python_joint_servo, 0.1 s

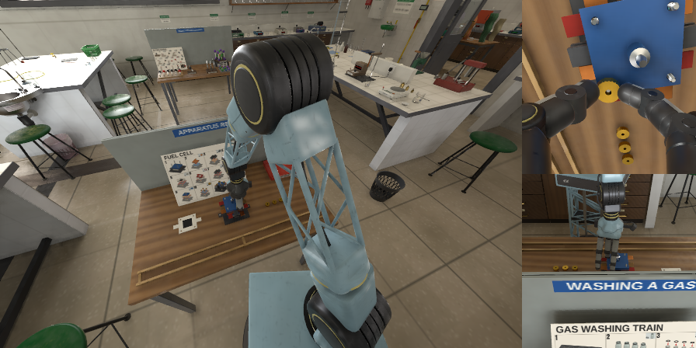R joints -36 29 -6 120 6 30 21, 532 290 893, 0 0 -100, 100 10 0, 18, tips 0 -22 175, 30 99 175, 0 19 177, -30 99 175. Torso joints 492. Camera 20 201 1644, 69 -2 -73, -3 -100 0
arm.servo_j([-0.635, 0.515, -0.101, 2.099, 0.102, 0.526, 0.360])
arm.gripper.move(0.018)
arm.move_thumb(0.000, -0.022, 0.175)
arm.move_index(0.030, 0.099, 0.175)
arm.move_middle(0.000, 0.019, 0.177)
arm.move_ring(-0.030, 0.099, 0.175)
torso.move(0.492)

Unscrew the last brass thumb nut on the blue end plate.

arm.servo_j([-0.540, 0.515, 0.010, 2.096, -0.004, 0.526, 0.043])
arm.gripper.move(0.005)
arm.move_thumb(0.000, -0.023, 0.175)
arm.move_index(0.030, 0.103, 0.173)
arm.move_middle(0.000, 0.020, 0.177)
arm.move_ring(-0.030, 0.102, 0.173)
